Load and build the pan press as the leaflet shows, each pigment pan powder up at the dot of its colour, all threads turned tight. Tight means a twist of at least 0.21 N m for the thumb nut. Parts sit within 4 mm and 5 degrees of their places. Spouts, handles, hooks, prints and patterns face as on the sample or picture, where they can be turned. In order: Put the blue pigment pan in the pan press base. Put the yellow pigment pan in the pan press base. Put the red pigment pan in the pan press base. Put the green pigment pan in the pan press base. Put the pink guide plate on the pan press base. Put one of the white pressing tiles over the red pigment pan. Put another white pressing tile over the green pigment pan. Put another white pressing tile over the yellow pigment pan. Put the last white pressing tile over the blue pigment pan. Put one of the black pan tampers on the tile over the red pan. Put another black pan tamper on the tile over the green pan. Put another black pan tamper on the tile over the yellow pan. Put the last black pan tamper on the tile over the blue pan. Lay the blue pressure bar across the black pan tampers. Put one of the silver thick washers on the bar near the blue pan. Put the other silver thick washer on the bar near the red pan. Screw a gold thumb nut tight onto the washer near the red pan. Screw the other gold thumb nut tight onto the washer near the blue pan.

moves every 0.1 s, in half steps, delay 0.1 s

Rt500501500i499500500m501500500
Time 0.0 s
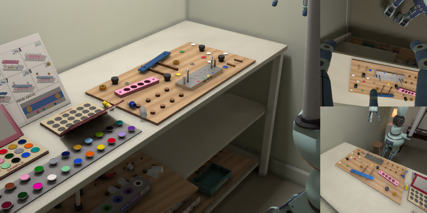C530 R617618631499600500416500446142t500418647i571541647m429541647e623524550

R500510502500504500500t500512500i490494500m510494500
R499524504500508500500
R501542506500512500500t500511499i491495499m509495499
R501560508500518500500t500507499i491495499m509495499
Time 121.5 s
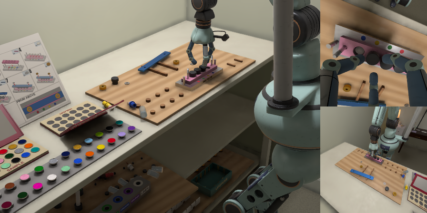C530 R533677643499600500423499437039t500472646i524514646m476514646e565540611

R410476490500506500500
R401484488500506500500
R394490489500508500500
R396494490500508500500
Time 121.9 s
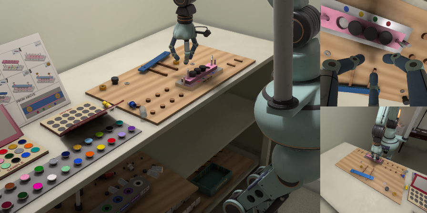C530 R513672640500600500420500440040t500472646i524514647m476514646e559541608

R395496487500506500500
R395498487500506502500
R396502490500508502500
R396502490500508502500
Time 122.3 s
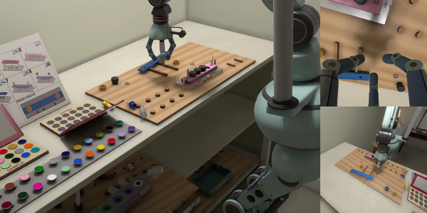C530 R488672637500600500416500446040t500472646i524514647m476514646e545551607

R394504489502506502500
R393506487502506502500
R395508487500508502500
R399510488500508502500
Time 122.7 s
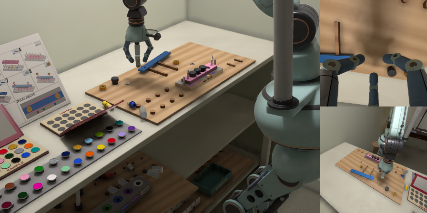C530 R465673634500600500413500450040t500472646i524514647m476514646e533563607

R409514490500506502500
R422514492500504502500
R448514496500504502500
R472512498
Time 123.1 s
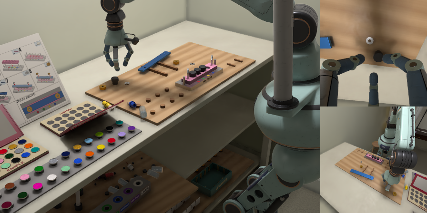C530 R449676632500600500412500453040t500472646i524514647m476514646e525575606

R488508498
hold
hold
hold
R498518498
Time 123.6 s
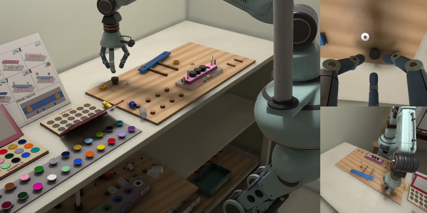C530 R447677631499600500411499454040t500472646i524514647m476514646e523579606

R497538495
R499546496
R500540498
R500530500
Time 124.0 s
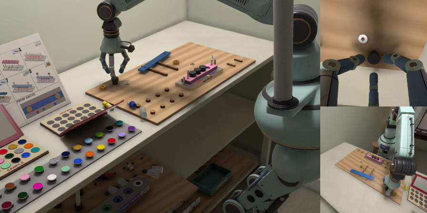C530 R447683630499600500411499454040t500472646i524514647m476514646e521582606

R500520500
hold
hold
R500500500
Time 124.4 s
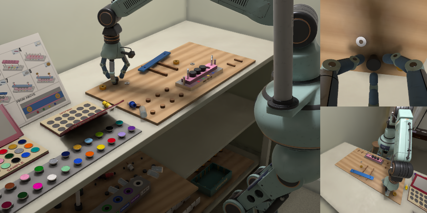C530 R447688630499600500411499454040t500472646i524514647m476514646e520585606

hold
Rt500504500i496498500m504498500
hold
Rt500504500i496498500
Rt500504500i496497500m504498500
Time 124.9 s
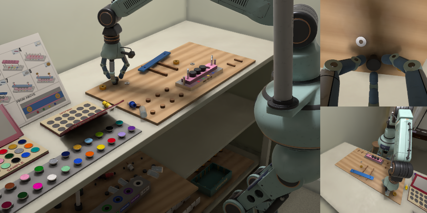C530 R447688630499600500411499454033t500476646i521512647m479513646e520585606

Rt500504500i496497500m503498500
Rt500504500i496497500m503497500
Rt500504500i495498500m504497500
Rt500499500i499500500m501499500
Rt500503498i495497497m504498498
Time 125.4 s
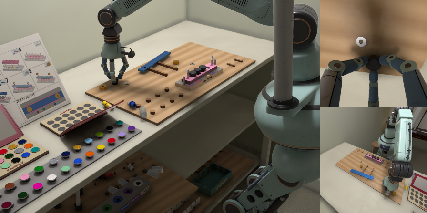C530 R447688630499600500411499454026t500479647i518510647m481511647e520585606

Rt500506497i491495495m508496496
Rt500508497i490494495m509495496
hold
hold
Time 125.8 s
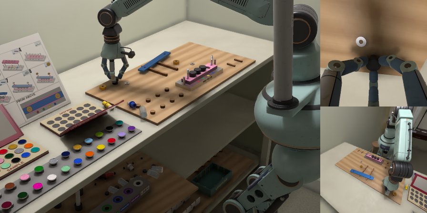C530 R447688630499600500411499454024t500480646i517510646m482510646e520585606

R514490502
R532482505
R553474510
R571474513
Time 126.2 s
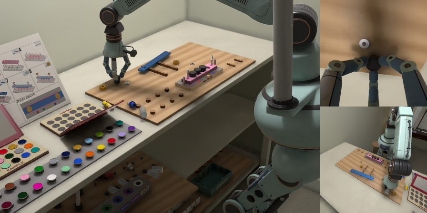C530 R451686631499600500411499454024t500480646i517510646m482510646e524577607

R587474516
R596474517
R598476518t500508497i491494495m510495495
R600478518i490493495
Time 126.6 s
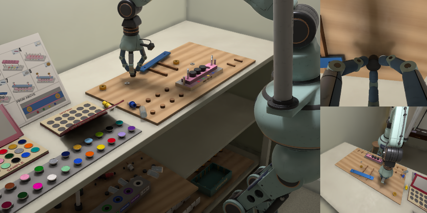C530 R470680635499600500411499454024t500480646i517510646m482510646e535561609

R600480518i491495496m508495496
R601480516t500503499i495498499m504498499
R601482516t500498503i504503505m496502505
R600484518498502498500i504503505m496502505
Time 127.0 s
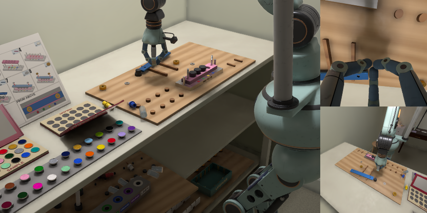C530 R492676639499600500411499454003t500488643i507503642m492505642e548549609

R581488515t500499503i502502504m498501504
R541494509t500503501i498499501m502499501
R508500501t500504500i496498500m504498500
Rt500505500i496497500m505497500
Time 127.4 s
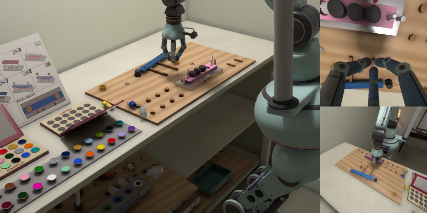C530 R505674642499600500411499455009t500487646i510506647m489507647e554545610

R500500500500500500500t500505500i496497500m504497500
Rt500498500i502501500m498501500
R491492503500504500500t500484500i514508500m486508500
R477486504500510500500
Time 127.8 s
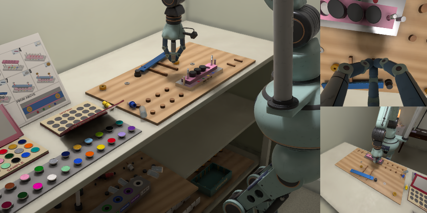C530 R505673642499600499411499455003t500490647i508504647m492505647e554545610

R456488507500518500500i512507500
R437492512500524500500t500496500m495503500
R425500514500528500500
R419506515500530500500
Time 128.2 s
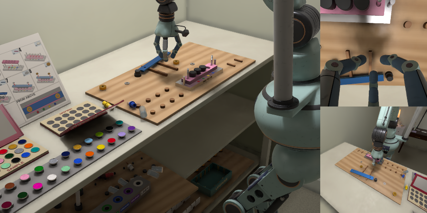C530 R497671643499600499406499466032t500475647i520512647m479512647e550548610

R419510515500532500500
R419514515502532500500
R423518512502530500500
R435522512502526502500
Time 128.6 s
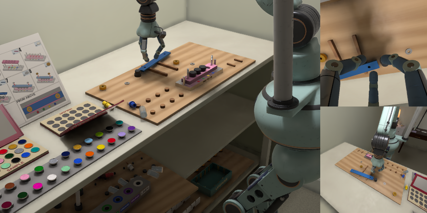C530 R477674647500600500400500492033t500475647i521512647m479512647e538561613

R456522509500518502500
R477518504500512502500
R489510502
hold
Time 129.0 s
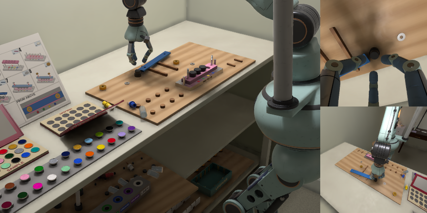C530 R469678648500600500400500504033t500475647i521512647m479512647e534568614

hold
R500500500
R500502500
R500516500
R502534500
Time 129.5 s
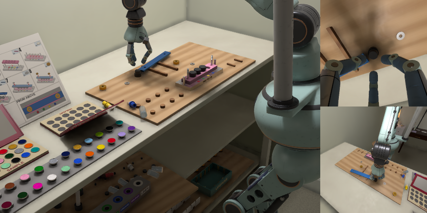C530 R468679648499600500400499504033t500475647i521512647m479512647e533568614

R502542500
R500540500
R500530500
R500520500
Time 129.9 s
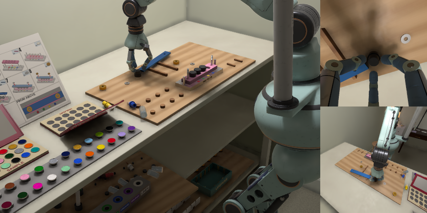C530 R469687648499600500400499504033t500475647i521512647m479512647e531573616

R500512500
hold
hold
Rt500504500i496498500m504498500
